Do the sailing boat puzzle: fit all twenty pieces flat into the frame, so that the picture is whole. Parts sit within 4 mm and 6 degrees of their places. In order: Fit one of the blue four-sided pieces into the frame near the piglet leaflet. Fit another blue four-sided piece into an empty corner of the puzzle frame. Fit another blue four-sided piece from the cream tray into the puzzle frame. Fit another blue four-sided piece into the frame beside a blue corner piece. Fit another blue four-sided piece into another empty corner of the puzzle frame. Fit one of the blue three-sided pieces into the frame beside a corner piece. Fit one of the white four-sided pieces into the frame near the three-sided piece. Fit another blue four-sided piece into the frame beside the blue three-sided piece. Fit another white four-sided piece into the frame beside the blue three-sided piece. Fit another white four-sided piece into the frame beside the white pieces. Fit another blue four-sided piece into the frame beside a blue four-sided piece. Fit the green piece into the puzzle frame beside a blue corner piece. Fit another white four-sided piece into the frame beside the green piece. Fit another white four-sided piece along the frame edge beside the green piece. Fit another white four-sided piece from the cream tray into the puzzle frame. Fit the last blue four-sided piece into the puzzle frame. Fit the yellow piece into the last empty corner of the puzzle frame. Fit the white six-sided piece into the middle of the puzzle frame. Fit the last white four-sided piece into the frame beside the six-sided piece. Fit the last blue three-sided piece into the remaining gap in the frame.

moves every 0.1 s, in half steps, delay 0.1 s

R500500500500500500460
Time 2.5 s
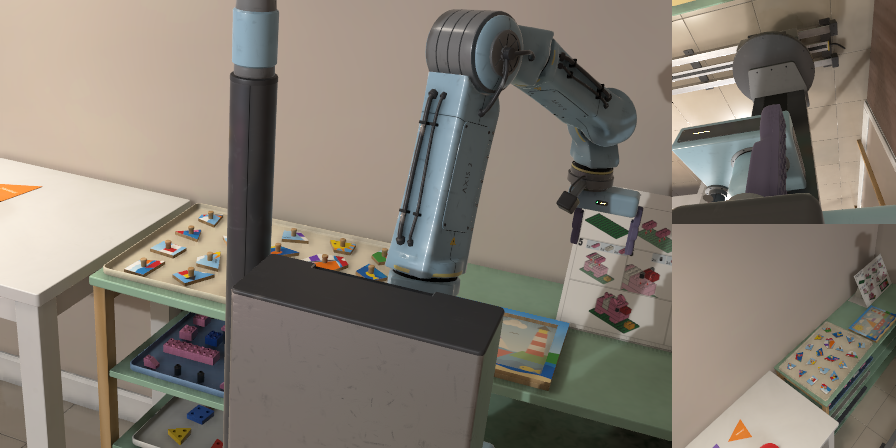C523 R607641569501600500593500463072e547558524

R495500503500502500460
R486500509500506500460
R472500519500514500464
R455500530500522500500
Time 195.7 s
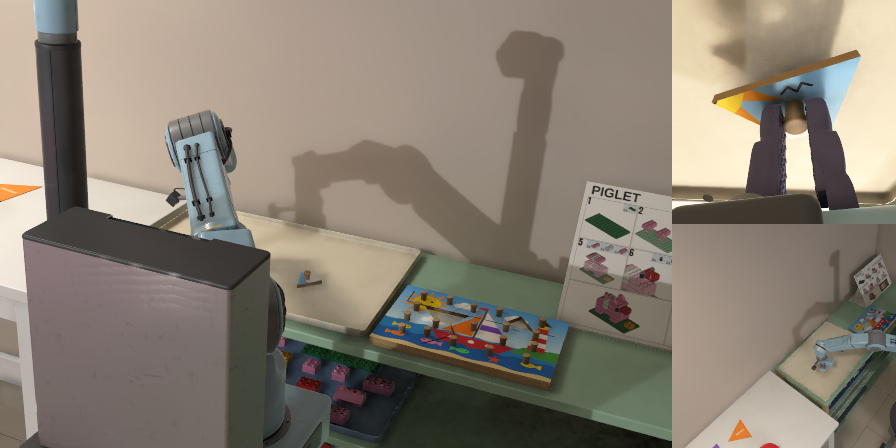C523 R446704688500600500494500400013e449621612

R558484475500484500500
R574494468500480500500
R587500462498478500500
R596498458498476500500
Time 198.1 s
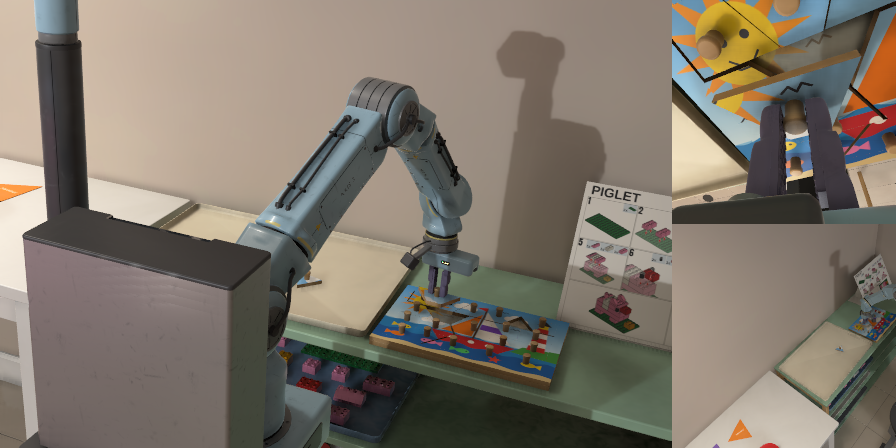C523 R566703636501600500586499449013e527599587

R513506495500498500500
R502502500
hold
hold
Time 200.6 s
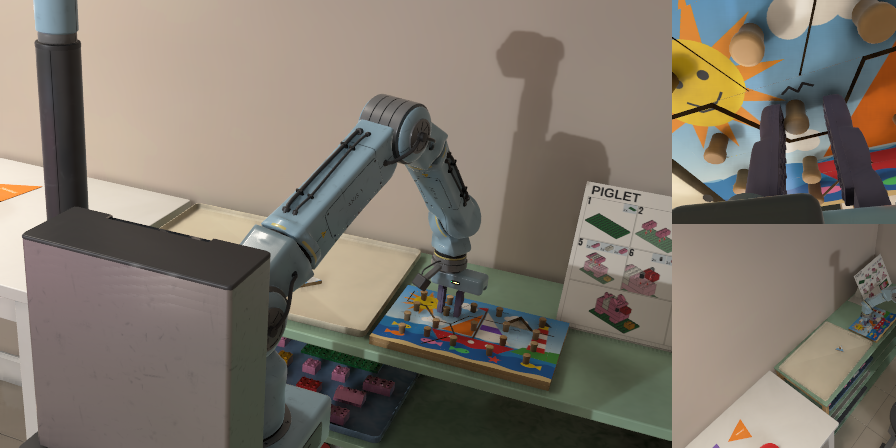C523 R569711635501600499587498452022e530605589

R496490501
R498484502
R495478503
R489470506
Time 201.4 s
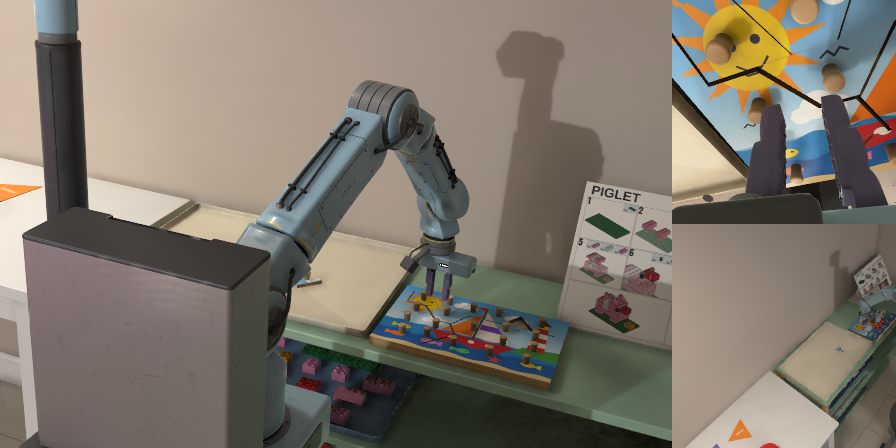C523 R559704640501600499587498452022e523599590

R413500540
R410500541
R408500543
R408500543
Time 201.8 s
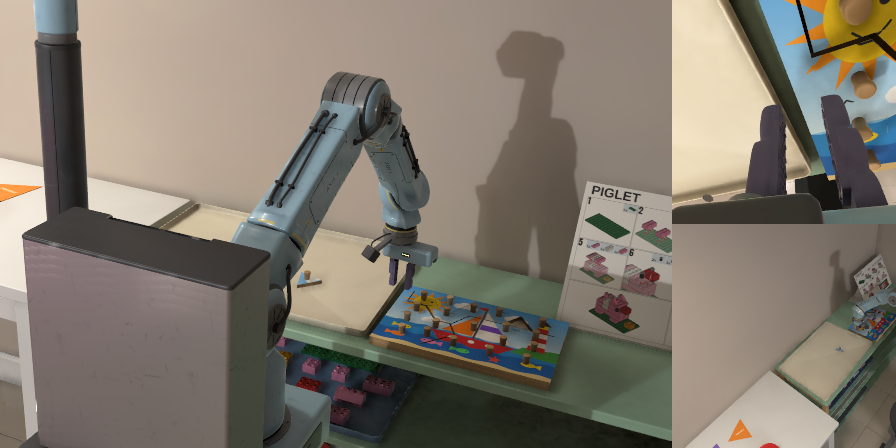C523 R537704650501600499587498452022e511598596

R408500543
R408500543
R410500541502500502500
R406500542
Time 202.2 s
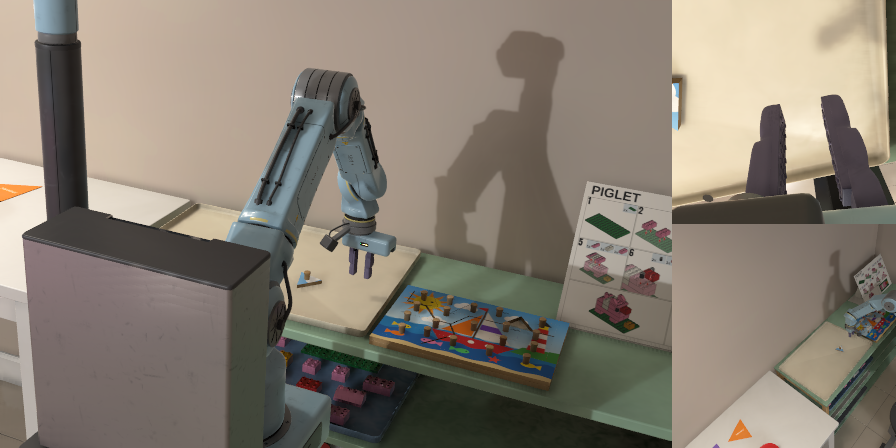C523 R519704659501600500587499452022e499598601

R412500542
R419502539
R435504530
R451506523
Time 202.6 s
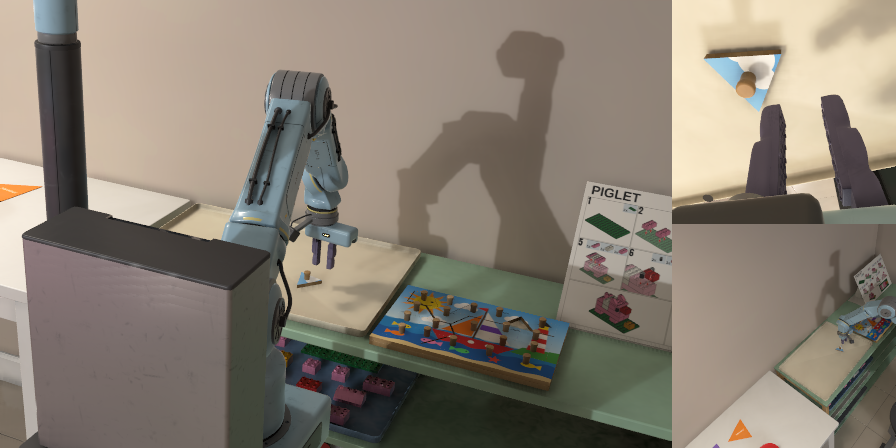C523 R501704667500600500587500452022e488601605

R471510515
R486514507
R495512503
hold
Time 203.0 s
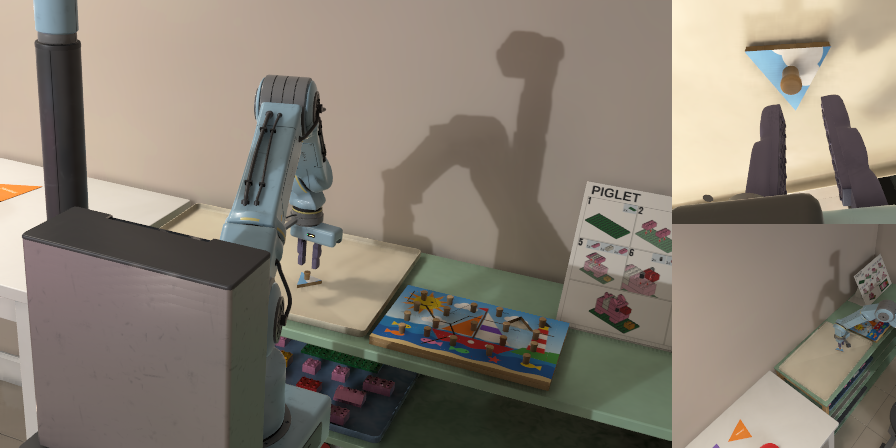C523 R497707669500600500587500452022e486604607

hold
R500500500
hold
R500506502
R503514507
R504524509
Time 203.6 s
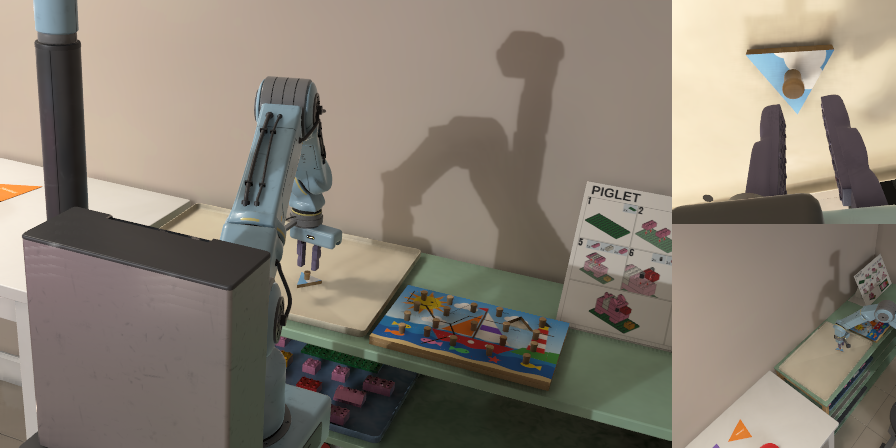C523 R497708670500600500588500452022e486605608

R503530505
R500526502
R498516500
R500508500
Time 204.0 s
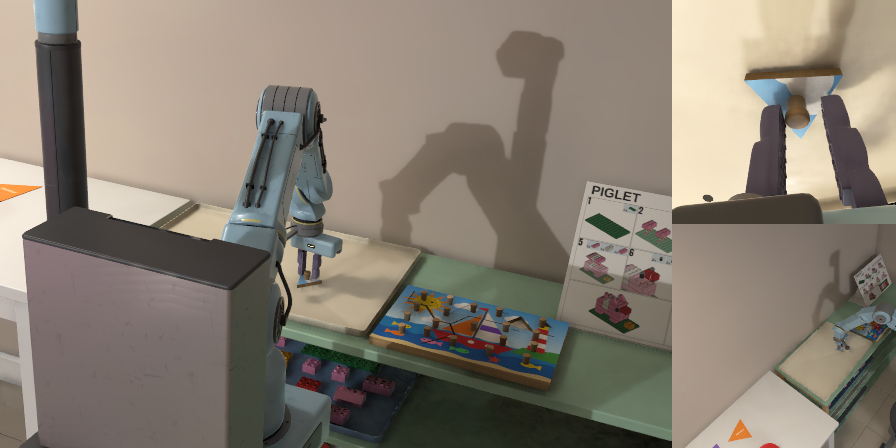C523 R498713670500600500587500452022e487609610

hold
hold
R500500500500500500488
hold
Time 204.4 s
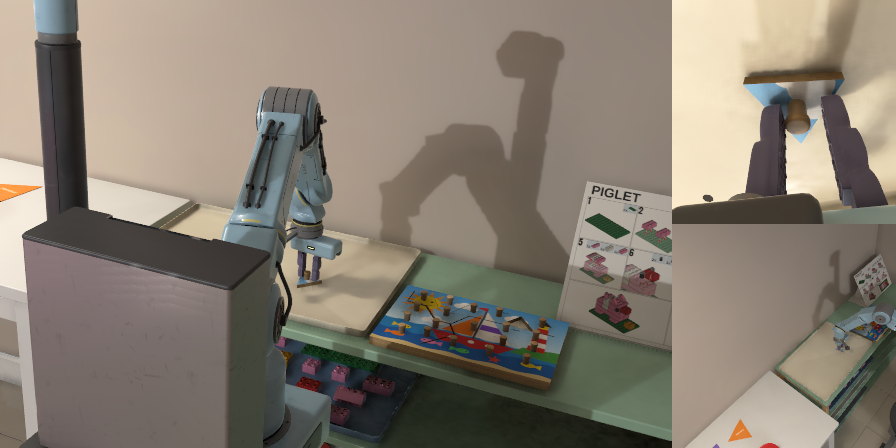C523 R498714671500600500587500452020e487609610

hold
hold
R500498500
R500488500500500500496
R500474500
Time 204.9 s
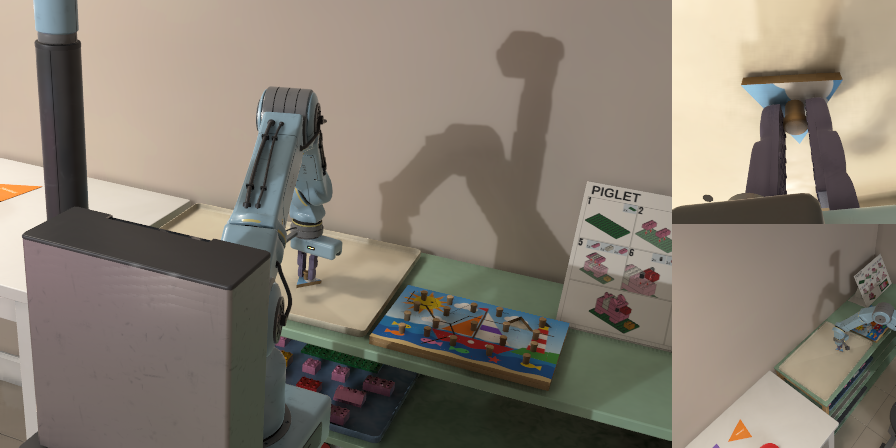C523 R498713671500600500587500452013e487608609

R502462498
R505454497500498500500
R520458492500494500500
R535470487498488500500
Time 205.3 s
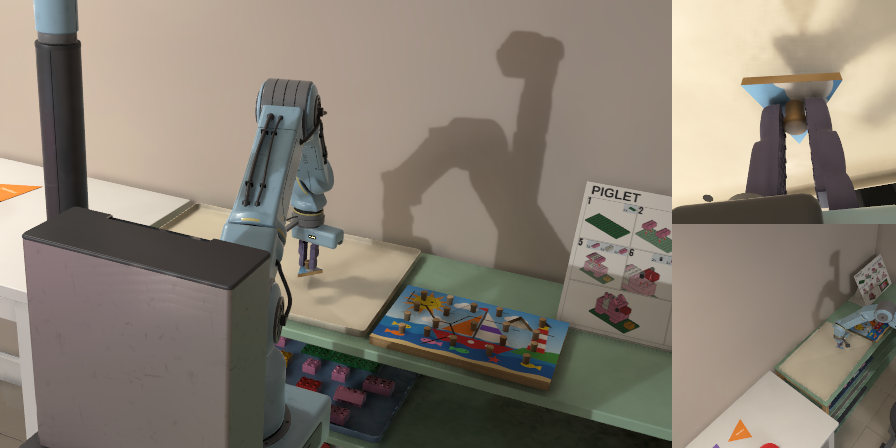C523 R499704670500600500588500453013e487603606

R555484478500480502500
R569496471500476502500
R584498468500472500500
R591500465500468500500
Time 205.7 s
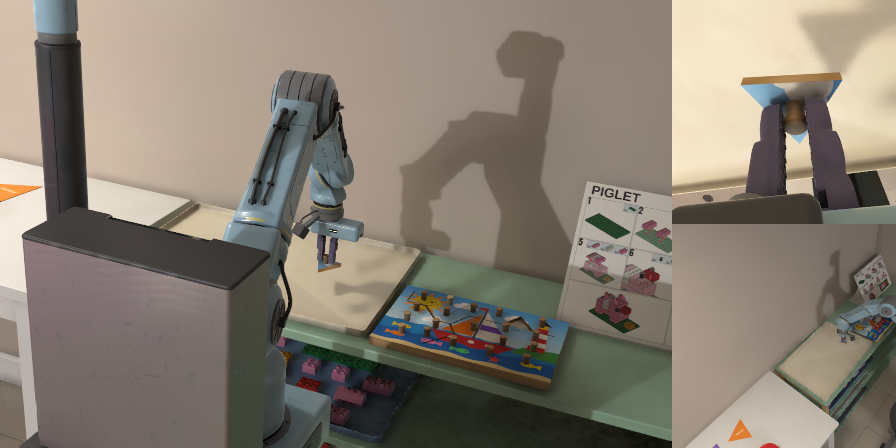C523 R512702665500600500594500467013e498600602

R595500462500466500500
R600500461500466500500
R598500460500466500500
R595500462500466500500
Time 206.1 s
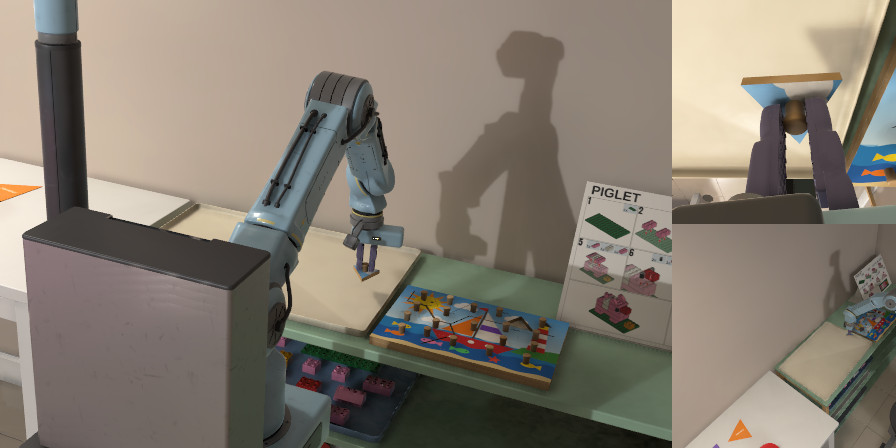C523 R536701655500600500600500496013e513599596

R595500464500466500500
R597500462500466500500
R597500462500466500500
R595500464500468500500
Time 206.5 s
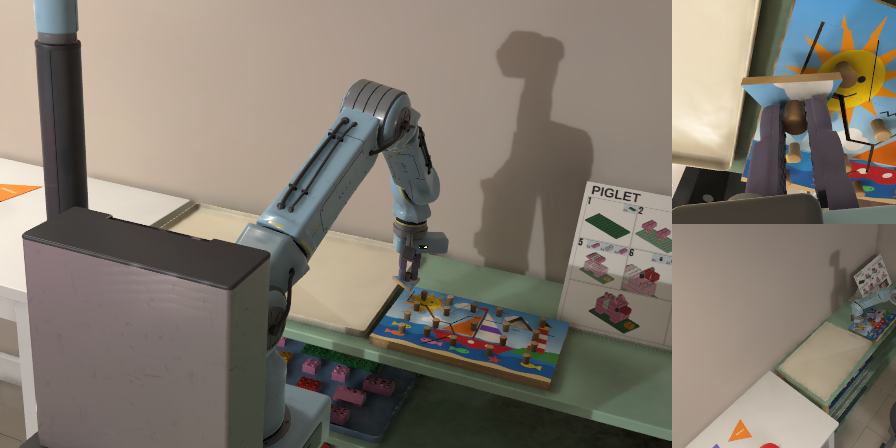C523 R555702647500600499598500519013e527601589

R597500464502468498500
R597500462502466498500
R597500462500466500500
R595500464500466500500
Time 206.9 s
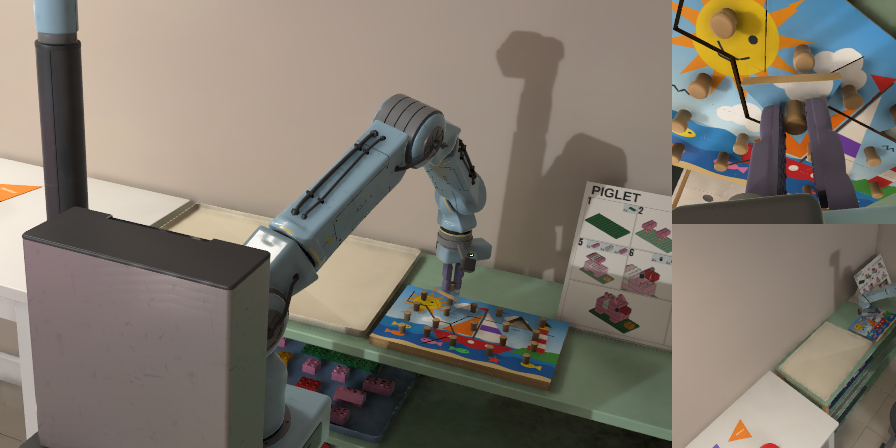C523 R576701639501600500590499543013e540606581

R595500464500466500500
R591500465500468500500
R575504470500474500500
R560508477500480498500
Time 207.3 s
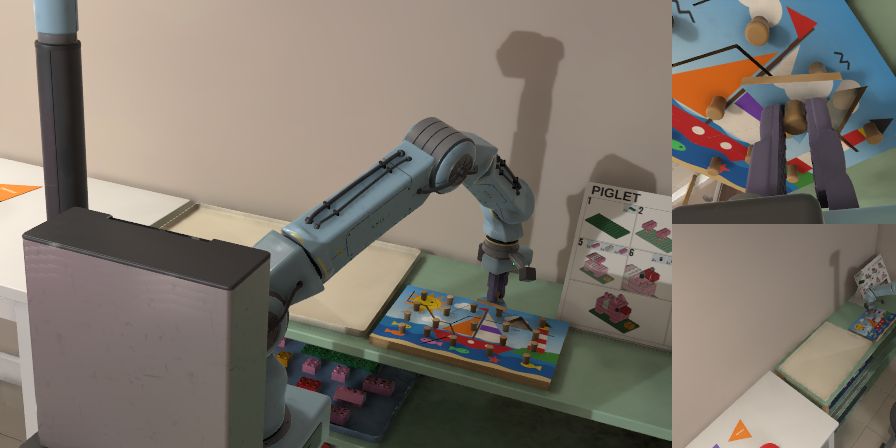C523 R596702631501600499577500564013e550614575

R542512484500486498500
R526512491500490500500
R511508496
hold
